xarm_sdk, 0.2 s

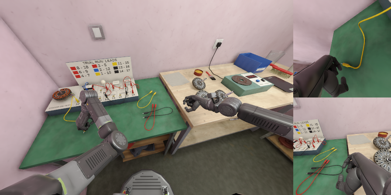R 461 -231 988, 3 67 -74, 100 -4 0, 11, tips 18 28 106, 17 66 108, 7 43 75, -10 40 66, -21 39 60. L 389 367 874, -5 -18 -98, 72 -69 9, 11, tips 18 -28 106, 17 -66 108, 7 -43 74, -10 -40 66, -22 -39 59. Base. Head 0 45. Camera 75 -2 1459, 70 0 -71, 0 -100 0
right.set_servo_cartesian([460.5, -231.1, 988.3, 179.9, -42.0, 88.0])
right.set_gripper_position(97)
right.move_thumb(17.6, 28.5, 106.2)
right.move_index(17.4, 65.6, 107.8)
right.move_middle(6.5, 43.2, 74.6)
right.move_ring(-10.0, 40.2, 66.2)
right.move_little(-21.5, 39.0, 59.9)
left.set_servo_cartesian([389.3, 366.5, 874.3, 174.7, 9.3, 45.5])
left.set_gripper_position(99)
left.move_thumb(17.5, -28.5, 106.3)
left.move_index(17.3, -65.9, 107.8)
left.move_middle(6.5, -43.3, 73.9)
left.move_ring(-9.9, -39.9, 66.2)
left.move_little(-21.6, -39.4, 59.4)
base.move(0.0, 0.0, 0.0)
head.move(0.0, 44.9)

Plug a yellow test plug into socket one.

right.set_servo_cartesian([460.2, -231.5, 988.3, 179.9, -42.0, 88.0])
right.set_gripper_position(102)
right.move_thumb(17.9, 27.8, 106.2)
right.move_index(17.3, 65.9, 107.6)
right.move_middle(6.0, 43.3, 74.4)
right.move_ring(-10.1, 40.3, 66.6)
right.move_little(-20.9, 39.0, 59.7)
left.set_servo_cartesian([389.5, 365.6, 879.4, 174.6, 8.6, 43.9])
left.set_gripper_position(104)
left.move_thumb(17.5, -28.4, 106.3)
left.move_index(17.9, -66.5, 107.8)
left.move_middle(6.5, -43.3, 74.0)
left.move_ring(-9.9, -39.8, 66.2)
left.move_little(-21.5, -38.7, 59.3)
head.move(-0.1, 44.9)
